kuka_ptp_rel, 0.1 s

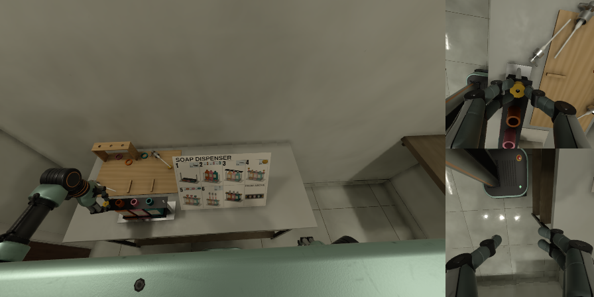R joints -58 31 134 17 -72 22, 128 -302 958, 0 0 -100, 100 0 0, 59, tips 0 -39 145, 12 38 146, -12 38 146. L joints -13 48 96 47 -82 -169, 362 473 965, 0 0 -100, 99 11 0, 15, tips 0 15 145, 12 -17 147, -12 -16 146. Torso joints 935. Base. Camera 121 -2 1685, 56 -3 -83, -5 -100 0

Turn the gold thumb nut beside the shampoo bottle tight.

R: GRIP(60.1)
L: GRIP(16.9)
L: SET_thumb({thumb_x 0.0, thumb_y 2.4, thumb_z 0.5})
L: SET_index({index_x 0.0, index_y -2.1, index_z 0.5})
L: SET_middle({middle_x 0.0, middle_y -2.1, middle_z 0.5})
